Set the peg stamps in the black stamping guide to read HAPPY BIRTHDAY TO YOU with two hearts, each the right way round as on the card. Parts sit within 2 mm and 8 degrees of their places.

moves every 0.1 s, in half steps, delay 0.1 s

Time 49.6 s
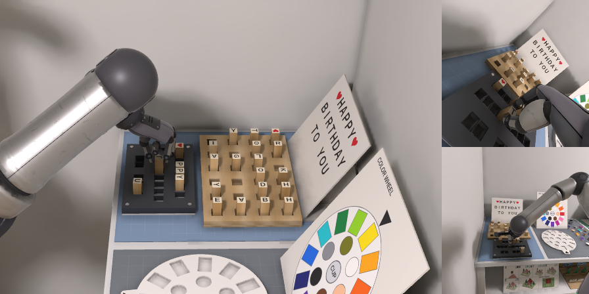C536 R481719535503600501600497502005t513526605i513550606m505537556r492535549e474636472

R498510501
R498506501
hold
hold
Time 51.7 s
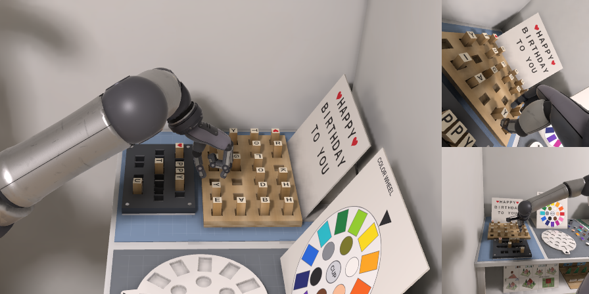C536 R508713517501599483600500505015t513520605i513558605m505537561r492533555e478636454

Rm500499501
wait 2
R497510503
R497522503500502500500
R499532503e511516511
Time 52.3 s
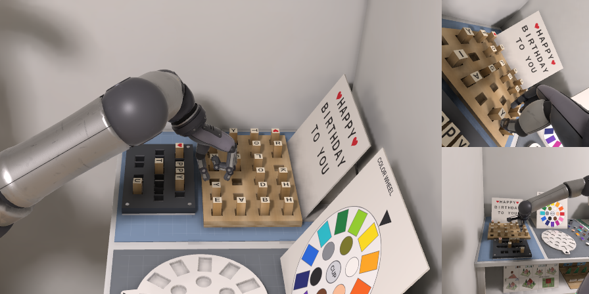C536 R509714517501598483600500505014t513520605i513558605m505536563r492533555e478637455

R499532503t500501500i500499500
R498526501t500506499i500495499m500500499r500500499
R498518501t500504500i500496500m500501500r500501500
R498510501t500505500i500495500
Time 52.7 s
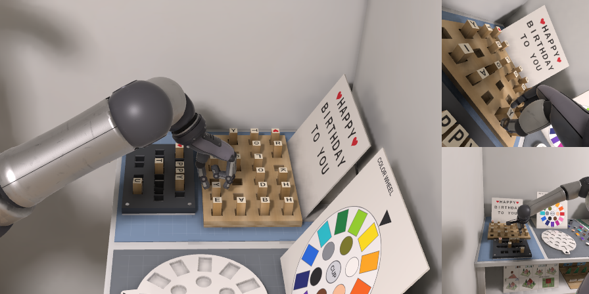C536 R509719517501598483600500504010t513523604i513556605m505536562r492534555e480639457

Rt500504500i500496500r500500501
Rt500504500i501495500
Rt500501500
Rt500504499i500496499m500500499r500500499
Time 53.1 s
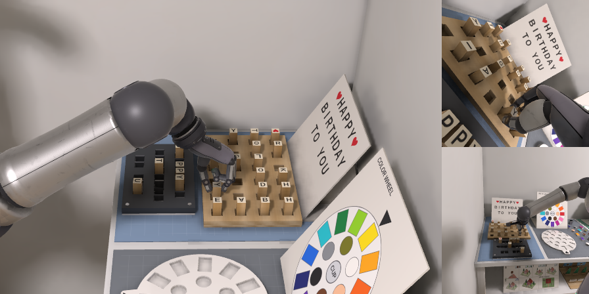C536 R509720517501598483600500504006t513526605i513552606m505537562r492534556e480639457

Rt500506498i500495498m500500497r500500497
R498486501t501509498i501494498
R498470501t501508498i501493498m500500497
R496448501m500500497r500500498
